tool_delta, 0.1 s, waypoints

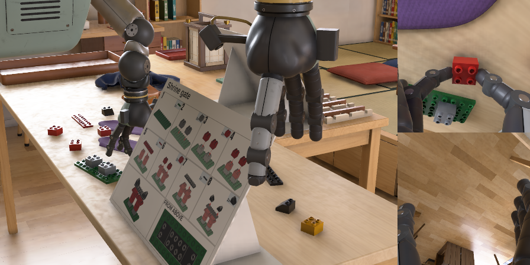R 88 222 602, 1 100 0, 42 0 91, 126, tips 0 -75 145, 23 74 147, 0 74 147, -23 74 147. L -156 528 1366, 1 100 0, 81 -1 -58, 25, tips 0 23 144, 23 -87 141, 0 -20 145, -23 -83 143. Base. Camera 1336, 0 32 95, 100 1 0

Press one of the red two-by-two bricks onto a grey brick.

R500500500500500499500 L491489475500500478486t500481493i500501500m500529487r500504502 B500500500
